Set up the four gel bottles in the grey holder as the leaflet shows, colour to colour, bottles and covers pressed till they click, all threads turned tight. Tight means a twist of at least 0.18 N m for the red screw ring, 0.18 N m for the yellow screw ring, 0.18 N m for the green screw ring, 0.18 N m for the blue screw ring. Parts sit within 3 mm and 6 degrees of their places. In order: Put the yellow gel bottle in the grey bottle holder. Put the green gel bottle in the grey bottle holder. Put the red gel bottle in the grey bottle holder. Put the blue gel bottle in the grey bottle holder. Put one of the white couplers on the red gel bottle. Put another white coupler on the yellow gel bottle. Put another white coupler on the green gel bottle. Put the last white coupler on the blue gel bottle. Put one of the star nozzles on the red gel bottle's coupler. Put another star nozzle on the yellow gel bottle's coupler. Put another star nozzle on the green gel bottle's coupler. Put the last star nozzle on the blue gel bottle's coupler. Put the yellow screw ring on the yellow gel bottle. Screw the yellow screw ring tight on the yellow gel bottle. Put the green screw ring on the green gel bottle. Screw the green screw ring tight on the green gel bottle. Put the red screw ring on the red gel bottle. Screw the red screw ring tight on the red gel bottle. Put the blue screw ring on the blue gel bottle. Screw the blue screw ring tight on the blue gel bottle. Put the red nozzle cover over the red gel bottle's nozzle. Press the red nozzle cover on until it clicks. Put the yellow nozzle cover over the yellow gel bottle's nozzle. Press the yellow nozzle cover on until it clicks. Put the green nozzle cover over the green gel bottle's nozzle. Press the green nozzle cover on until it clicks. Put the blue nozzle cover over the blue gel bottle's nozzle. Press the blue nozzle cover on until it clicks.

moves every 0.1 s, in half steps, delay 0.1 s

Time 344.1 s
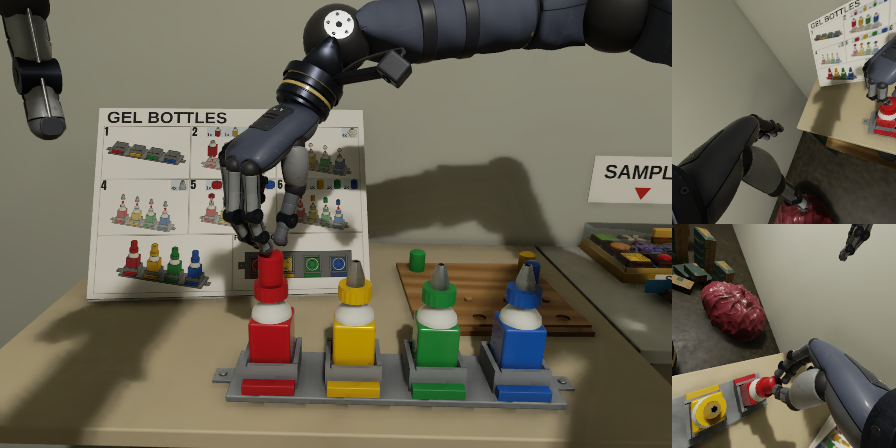C519 R486549383500600500425500434005t516536624i524557625m507554625r490540566l479539559e580490406 L456511327500600500574500433096t515512623i521394624m504394625r487393622l472396602e459499240

Rt499505500i500495500m500497500
Rt500505500i500496500
Rt500502500i500499500
Rt501505498i499497499m499497498r500500499
Rt501510496i499494498m499495497r500500497l500501498
Rt501515494i498492497m499493496l501500497
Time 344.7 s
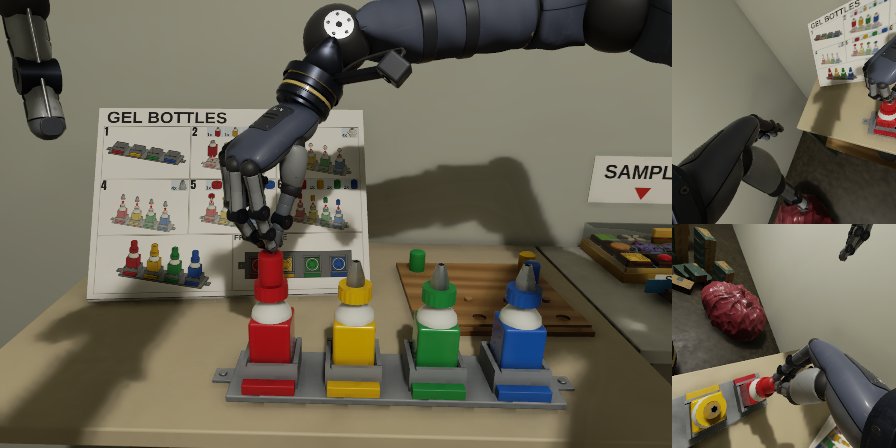C519 R486549383500600500425500434000t515541624i523551625m506550625r490540565l479539559e580490406 L456511327500600500574500433096t515512623i521394624m504394625r487393622l472396602e459499240

Rt501505498i499497499m500497499r500500497l501501497
Rt500502499i499499499m500499499r500500497l501500498
Rr500500497l500500498
Rm500498499r500501498l500501498
R500502500i500498500l500501499
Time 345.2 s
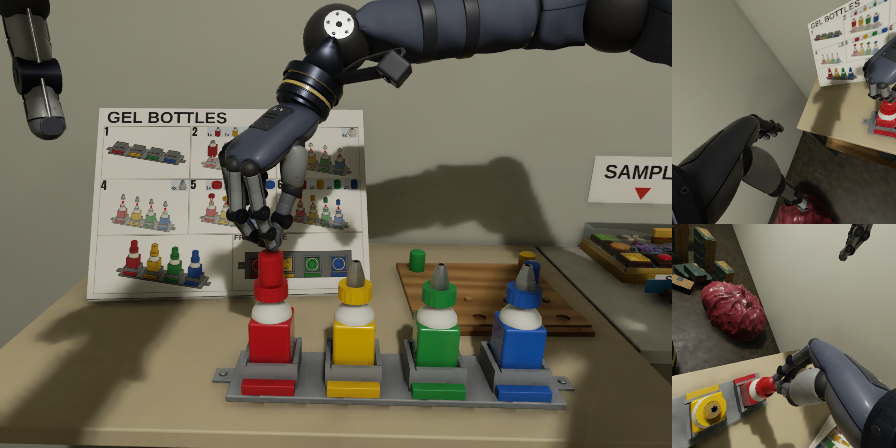C519 R486549383500600500425500434000t515542624i523551625m506550625r490540560l479540554e580490406 L456511327500600500574500433096t515512623i521394624m504394625r487393622l472396602e459499240

R500510500
R500516500
R503522501
R501530502t501507498i499498499m500495499r500500501l500500501
hold
